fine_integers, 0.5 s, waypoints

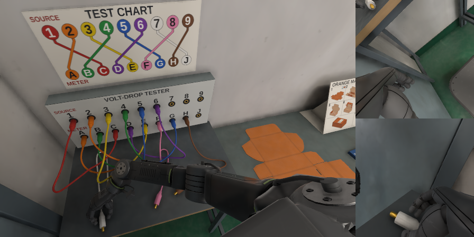R 381 146 879, -39 27 -88, 6 96 28, 29, tips 12 18 105, 20 60 105, 6 61 105, -8 34 55, -18 32 50. L 123 223 792, -34 6 -94, -94 4 34, 81, tips 13 10 103, 18 -89 104, 3 -90 105, -11 -90 102, -24 -88 86. Base. Head -26 47. Camera 123 -33 1574, 61 -30 -73, -43 -90 0
38084,14650,87871,5,-27030,-3961,2938,1228,1840,10453,2007,6013,10507,551,6063,10480,-838,3395,5524,-1800,3241,4978,12348,22330,79229,20007,-21063,-4209,8060,1277,1036,10331,1774,-8922,10419,340,-8964,10527,-1054,-9011,10210,-2370,-8800,8566,0,0,0,-4488,8200

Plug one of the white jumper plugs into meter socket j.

38094,14738,87585,-16,-27070,-3937,2324,1202,2343,10426,2007,5513,10507,551,5563,10480,-844,3416,5485,-1750,3254,4901,12326,22276,79250,20014,-21064,-4234,8060,1283,1036,10331,1776,-8922,10419,341,-8963,10528,-1056,-9013,10209,-2371,-8802,8565,5,-1,0,-4484,8196
